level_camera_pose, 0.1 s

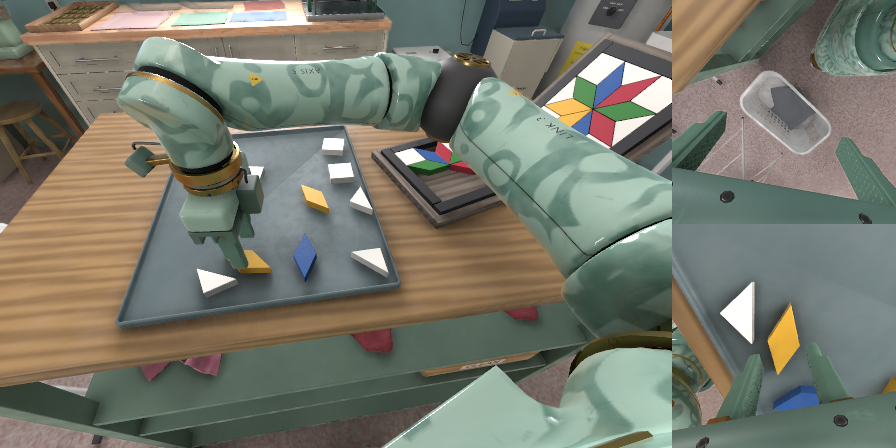R -133 320 248, 1 100 0, -3 0 100, 43. L -378 230 -44, 0 100 1, 68 1 -73, 110. Base. Head -28 48. Camera 1311, 0 74 67, 100 0 0
R467580312501600500497500600043 L406557239500600501568501427110 B500500500 E500500

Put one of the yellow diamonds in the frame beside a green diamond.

R466580312500600501498499600043
